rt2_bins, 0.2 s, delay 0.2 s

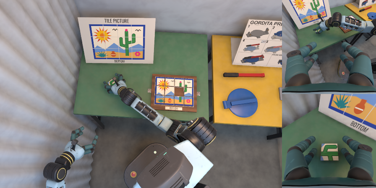R 611 -181 43, 80 -9 -59, -12 -99 0, 67, tips 19 -41 131, 19 41 131, -19 42 131, -19 -42 131. L 414 115 265, 21 -79 -57, -97 -26 0, 61, tips 19 39 131, 19 -38 131, -19 -39 131, -19 39 131. Base. Camera 155 32 1368, 20 -20 -96, -70 -72 0

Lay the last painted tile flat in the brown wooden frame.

0 128 127 123 127 127 126 102 128 128 128 128 128 128 128 128 128 128 128 128 128 128 128 128 128 128 115 128 128 128 128 128 128 128 128 128 128 128 128 128 128 128
